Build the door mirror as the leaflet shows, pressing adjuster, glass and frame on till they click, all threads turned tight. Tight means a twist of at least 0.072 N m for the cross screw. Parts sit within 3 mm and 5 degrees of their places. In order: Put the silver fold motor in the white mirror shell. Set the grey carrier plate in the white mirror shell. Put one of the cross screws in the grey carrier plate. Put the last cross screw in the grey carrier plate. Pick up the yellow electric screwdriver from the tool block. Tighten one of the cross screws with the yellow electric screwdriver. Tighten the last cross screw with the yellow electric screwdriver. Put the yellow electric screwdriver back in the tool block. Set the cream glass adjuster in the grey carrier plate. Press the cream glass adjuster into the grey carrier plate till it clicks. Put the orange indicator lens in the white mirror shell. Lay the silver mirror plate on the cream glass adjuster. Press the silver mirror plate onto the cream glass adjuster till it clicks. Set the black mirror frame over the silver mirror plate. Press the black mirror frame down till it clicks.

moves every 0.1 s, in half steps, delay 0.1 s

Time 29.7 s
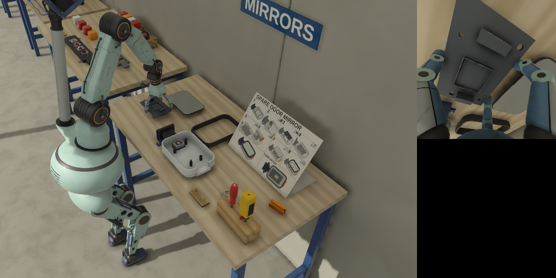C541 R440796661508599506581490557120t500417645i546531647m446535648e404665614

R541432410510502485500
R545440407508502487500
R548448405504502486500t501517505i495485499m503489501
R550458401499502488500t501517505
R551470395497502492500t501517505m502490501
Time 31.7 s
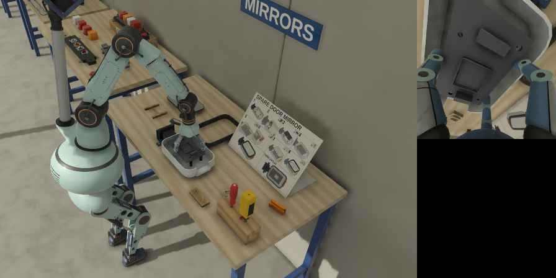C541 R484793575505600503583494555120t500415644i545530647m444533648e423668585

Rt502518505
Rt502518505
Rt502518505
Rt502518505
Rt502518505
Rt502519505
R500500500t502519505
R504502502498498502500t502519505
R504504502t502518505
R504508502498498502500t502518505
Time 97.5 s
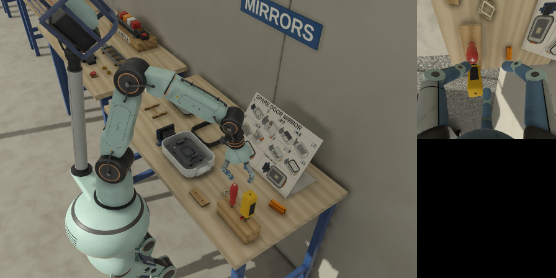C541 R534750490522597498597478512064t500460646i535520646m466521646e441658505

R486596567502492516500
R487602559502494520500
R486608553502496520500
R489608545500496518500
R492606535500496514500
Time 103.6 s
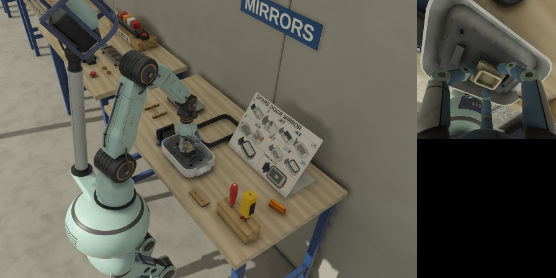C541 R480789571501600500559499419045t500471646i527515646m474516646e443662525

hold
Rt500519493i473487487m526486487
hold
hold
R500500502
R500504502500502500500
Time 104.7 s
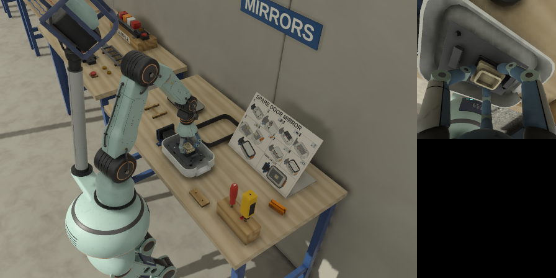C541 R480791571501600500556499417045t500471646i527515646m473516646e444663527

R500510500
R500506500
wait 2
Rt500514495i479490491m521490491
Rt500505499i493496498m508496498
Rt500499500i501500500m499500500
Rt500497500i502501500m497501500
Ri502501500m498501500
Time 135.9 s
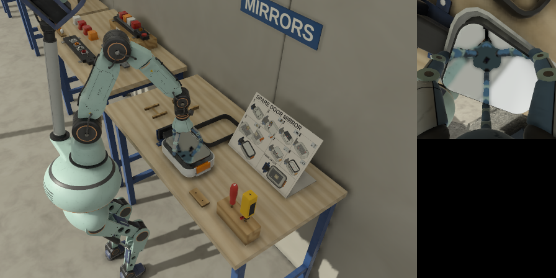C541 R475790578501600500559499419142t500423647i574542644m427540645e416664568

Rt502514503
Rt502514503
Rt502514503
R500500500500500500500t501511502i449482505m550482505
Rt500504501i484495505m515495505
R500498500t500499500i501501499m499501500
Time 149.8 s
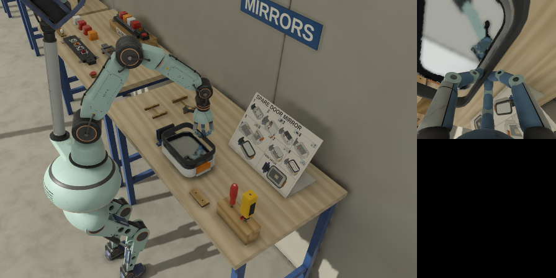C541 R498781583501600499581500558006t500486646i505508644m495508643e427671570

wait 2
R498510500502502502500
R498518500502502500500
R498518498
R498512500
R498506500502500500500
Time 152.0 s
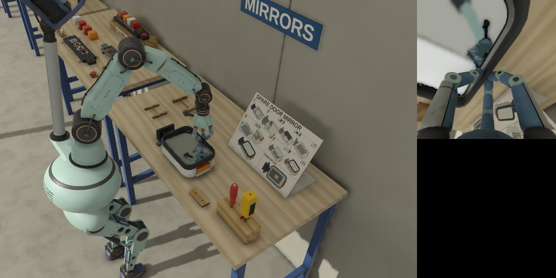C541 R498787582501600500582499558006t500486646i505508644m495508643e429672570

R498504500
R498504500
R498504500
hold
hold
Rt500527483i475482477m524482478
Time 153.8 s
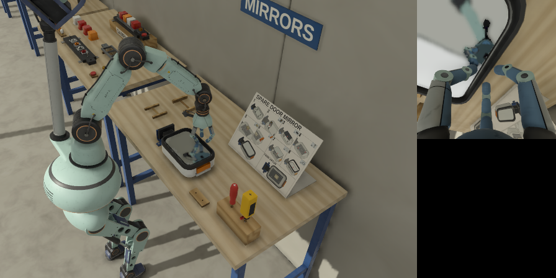C541 R498787582501600500582499558036t500471647i521512647m478512647e429672570

Rt500505499
R500498500
hold
hold
R493500489500510500500t500489500i510506500m490506500
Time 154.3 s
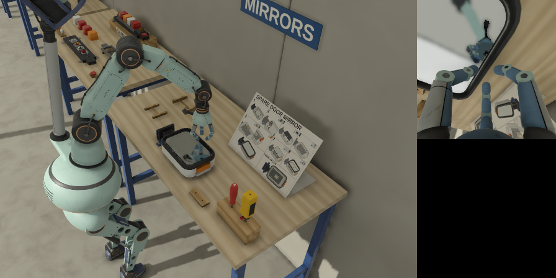C541 R498784582501600500582499558033t500475647i521512647m478512647e427671570

R485502478500520500500t500477500i521512500m480512500
R476502469500528500500t500466500i530518500m471518500
R470502462500534500500t500462500i534520500m466520500
R471502460500536502500t500465500i535521498m465521498
R471502458500536502500t500469495i530518493m469518493
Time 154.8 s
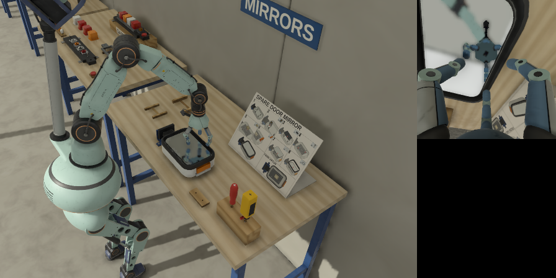C541 R493784576501600500591499540096t500442647i548528648m452528648e424669568

R472502462500532502500t500480494
R474502467498528500500t500488495m490505495
R481502474498522500500t500494497i504502498
R486502482500516502500
R493506491500508502500
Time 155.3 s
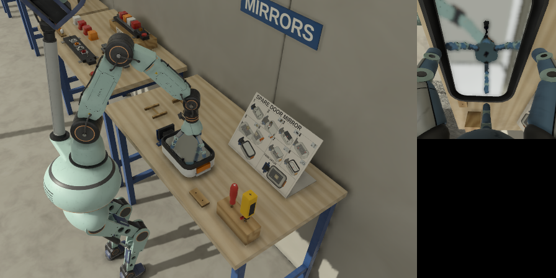C541 R486785566500600500599500513142t500409642i578545642m422545642e420666564

R498510496t500501500
R500514500
R500516500500500500500
R500514500
R500512500
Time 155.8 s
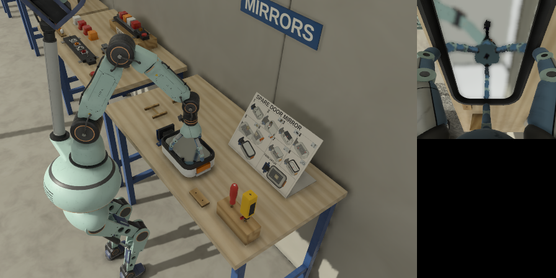C541 R485787565500600500600500509142t500409641i579546641m421545641e421666564

R500516500
R500520500m501500501
R500522500t500501501
R500524500i498499501m502499501
R500528500t500507503i491495504m509496504
R498532500t500512505i484492507m515492507
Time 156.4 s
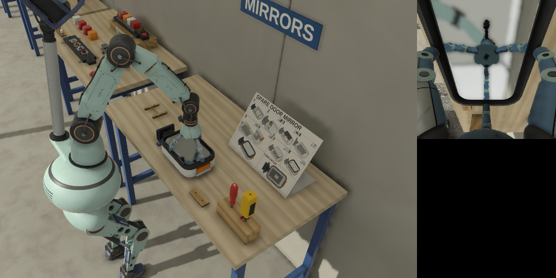C541 R485788565500600500600500509142t500407640i580545641m420545641e422667564

R498532500t500518507i476487509m523488509
R498530500t500527509i465481510m535481510
R498518500
R498504500t500521508i472485510m527485509
R498496500t500513505i480489508m520489507
R498492500t500487496i507504498m484509495
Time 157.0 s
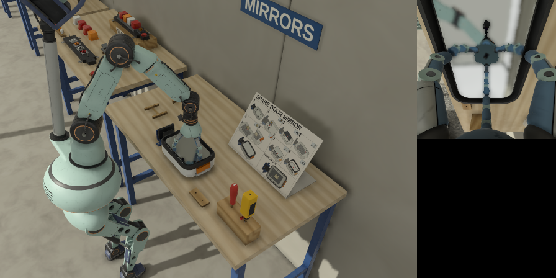C541 R485786565500600501600499509128t500428648i568540646m444532649e421666564

R498492498t500481494i515508494m476514492
Ri518510492
Ri508504496m491506495
hold
hold
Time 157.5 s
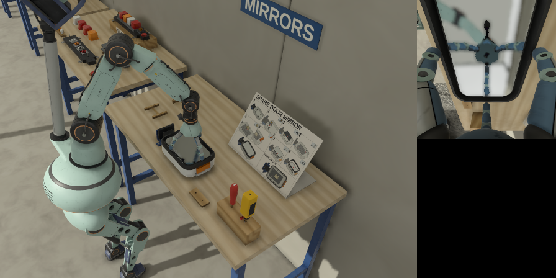C541 R485785565500600500600500509142t500409642i579545642m422545642e420666564

R498482500501500494500
R496462500501500488500
R492446499502500482500
R492438499501500478500
R492434499501500478500
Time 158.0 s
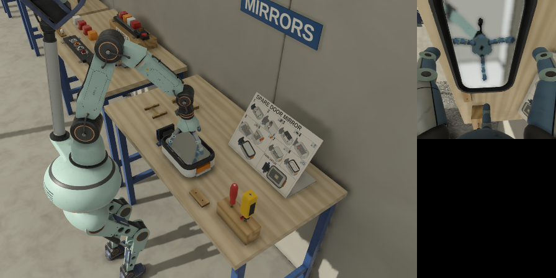C541 R484776565510599501599490509142t500409642i579545642m422545641e411662564

R492434501503500478500
R492440501502500480500
R494448499500500484500
R496462500501500488500
R498476500501500492500
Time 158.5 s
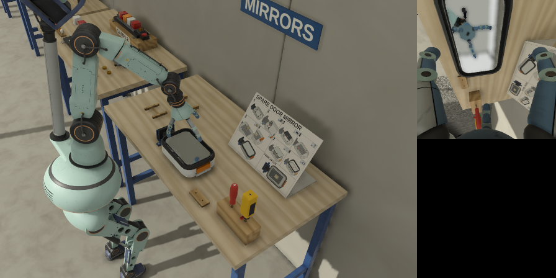C541 R483760565528596502595471509142t500409642i579545642m422546641e391656563

hold
R500498500
hold
hold
R500500500
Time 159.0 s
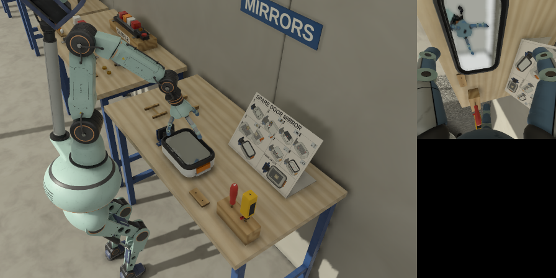C541 R483758565531595503595469508142t500409642i579545642m422546641e388655562

hold
hold
hold
hold
hold
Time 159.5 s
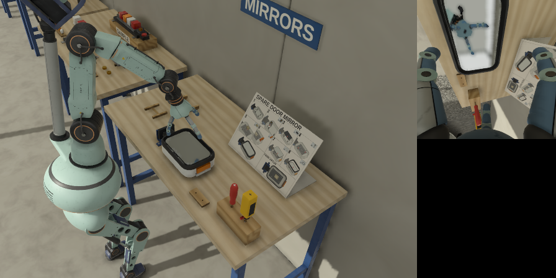C541 R483758565531595503595469508142t500409642i579545642m422546641e388655562

done
